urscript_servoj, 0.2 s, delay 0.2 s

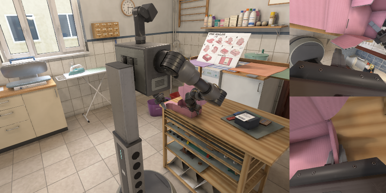R joints 49 18 -89 87 -37 -62 121, 535 -73 874, 55 4 -84, 6 -100 0, 9. L joints 50 49 -106 101 -12 -1 125, 387 170 876, 12 -70 -70, 2 -71 71, 0. Torso joints 924. Base. Camera -544 -894 1609, 51 76 -40, 82 -57 -6
servoj([0.8576, 0.3085, -1.5599, 1.5171, -0.6474, -1.0863, 2.1079]) # right
rq_move(234) # right
servoj([0.8704, 0.8583, -1.8482, 1.7585, -0.2033, -0.0111, 2.1872]) # left
rq_move(255) # left
set_torso([0.924])
set_base([0.000, 0.000, 0.0000])

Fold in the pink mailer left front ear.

servoj([0.8657, 0.3098, -1.5982, 1.5126, -0.5948, -1.0832, 2.0909]) # right
rq_move(255) # right
servoj([0.8728, 0.8555, -1.8470, 1.7513, -0.2065, -0.0070, 2.1889]) # left
set_base([0.000, 0.000, -0.0001])
